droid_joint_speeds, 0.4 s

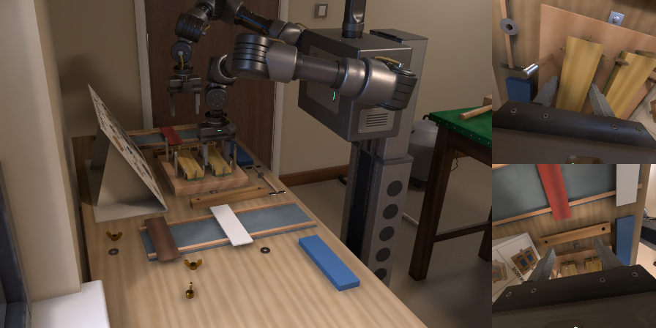R joints 119 33 -119 106 -71 20 67, 519 -263 149, 0 0 -100, -100 -5 0, 74. L joints 104 -8 -112 91 -66 13 102, 467 -43 54, 0 0 -100, 100 5 0, 59. Torso joints 718. Base. Camera 817 1257 661, -30 -86 -42, -95 32 2

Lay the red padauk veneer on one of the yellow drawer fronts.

[0.00, 0.00, 0.00, 0.00, 0.00, 0.00, 0.00, 0.33, 0.00, 0.00, 0.00, 0.01, 0.00, 0.00, 0.00, 0.33, 0.000, 0.000, 0.000, 0.000]
